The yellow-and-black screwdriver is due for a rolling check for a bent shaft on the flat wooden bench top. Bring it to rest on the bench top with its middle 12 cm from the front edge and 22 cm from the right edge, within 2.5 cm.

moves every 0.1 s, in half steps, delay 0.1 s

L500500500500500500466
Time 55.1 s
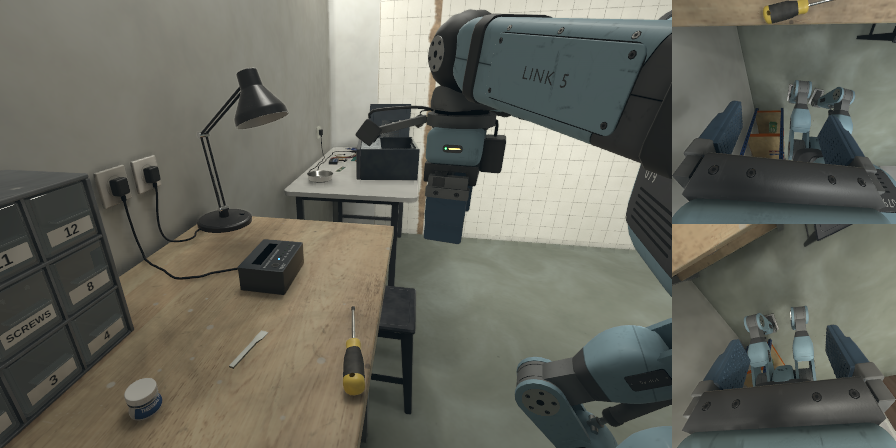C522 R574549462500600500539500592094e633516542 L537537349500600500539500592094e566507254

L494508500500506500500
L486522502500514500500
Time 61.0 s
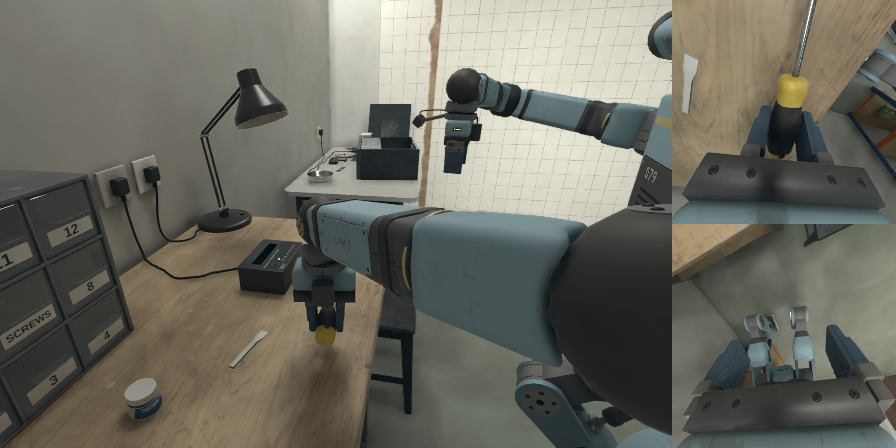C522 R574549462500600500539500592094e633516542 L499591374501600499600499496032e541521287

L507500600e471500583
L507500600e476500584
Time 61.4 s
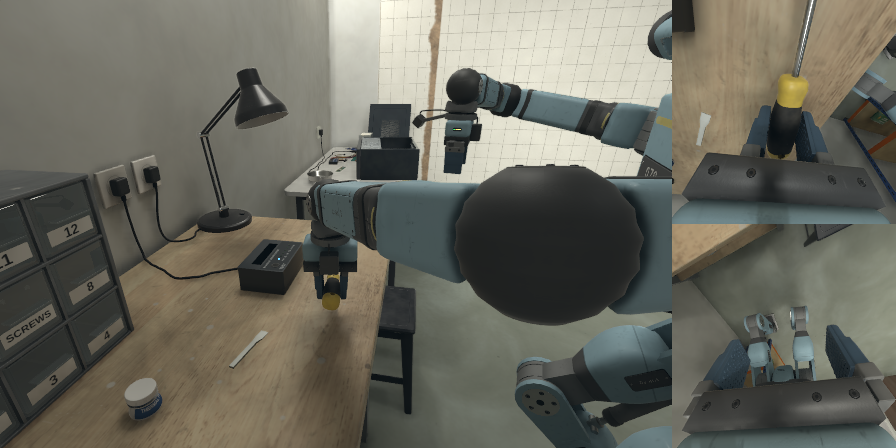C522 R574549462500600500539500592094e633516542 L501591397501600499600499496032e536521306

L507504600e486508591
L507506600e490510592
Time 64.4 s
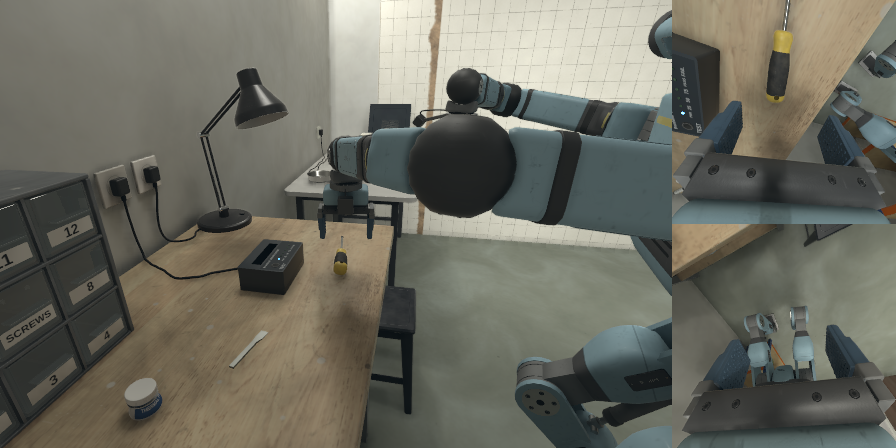C522 R574549462500600500539500592094e633516542 L509577429500600500600500496093e535516334

L505492488
hold
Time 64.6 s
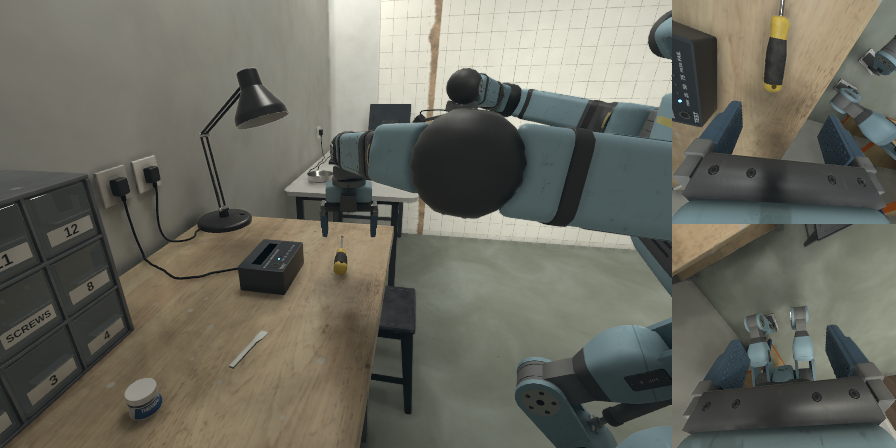C522 R574549462500600500539500592094e633516542 L509577428500600500600500496093e534515332

hold
hold
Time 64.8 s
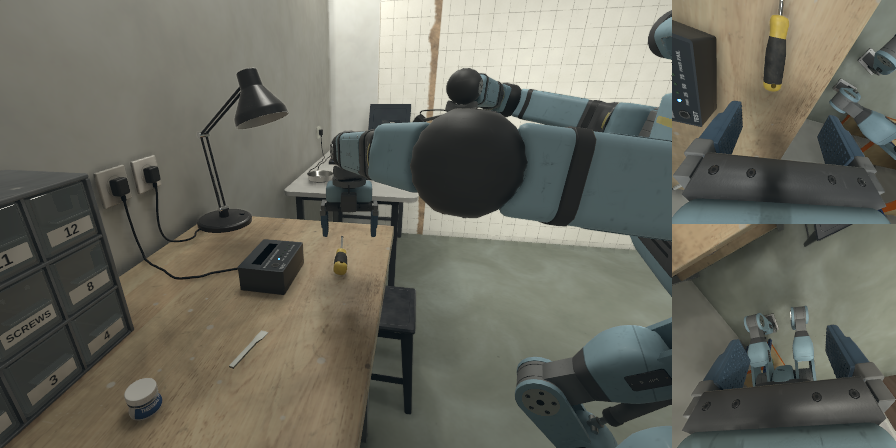C522 R574549462500600500539500592094e633516542 L509577428500600500600500496093e535515333

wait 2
L501500502
hold
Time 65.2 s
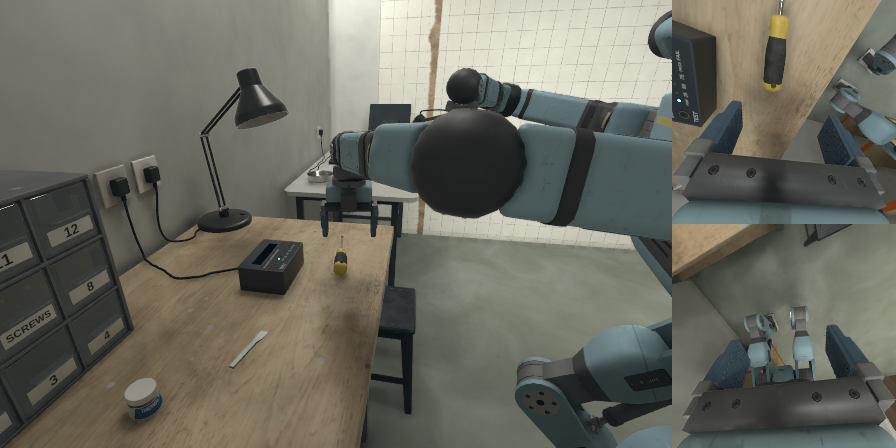C522 R574549462500600500539500592094e633516542 L509577428500600500600500496093e534516333

hold
hold
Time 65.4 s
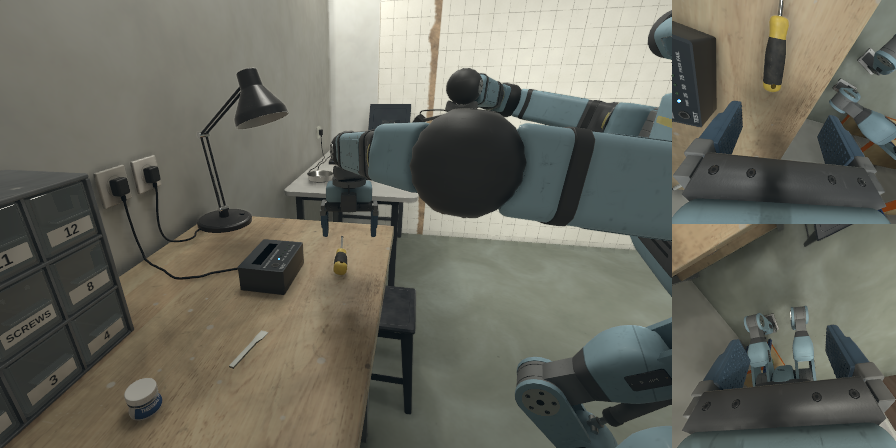C522 R574549462500600500539500592094e633516542 L509577428500600500600500496093e535516333

hold
hold
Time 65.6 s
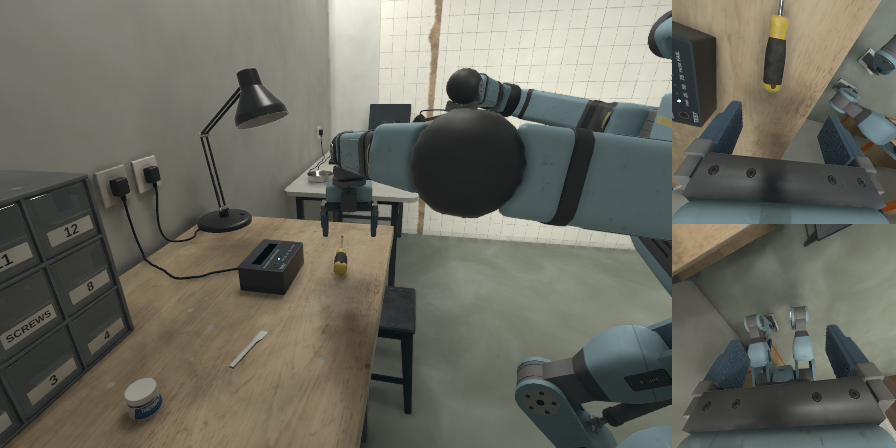C522 R574549462500600500539500592094e633516542 L509577428500600500600500496093e535516333

hold
hold
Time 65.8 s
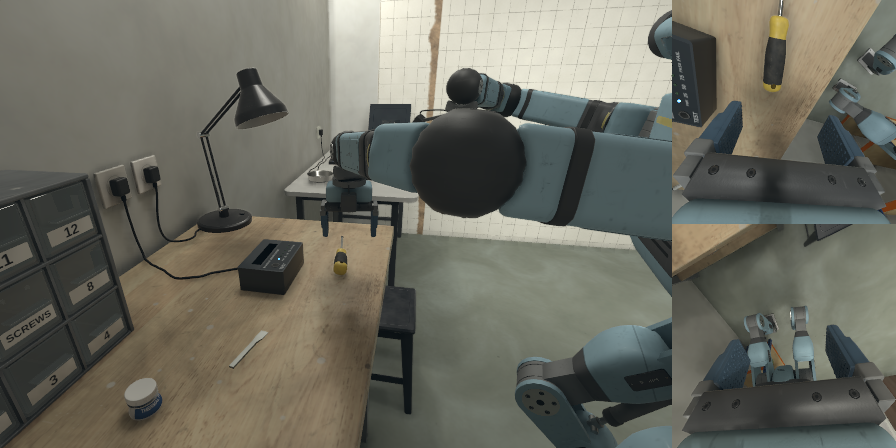C522 R574549462500600500539500592094e633516542 L509577428500600500600500496093e535516333

hold
hold
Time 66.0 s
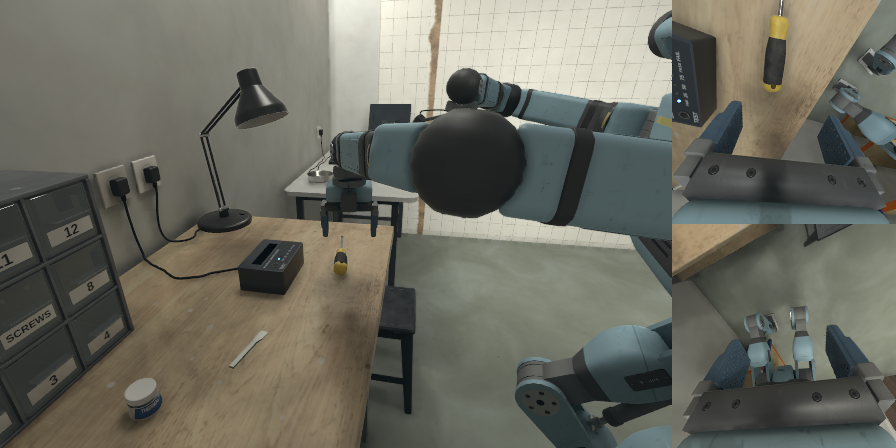C522 R574549462500600500539500592094e633516542 L509577428500600500600500496093e535516333

done
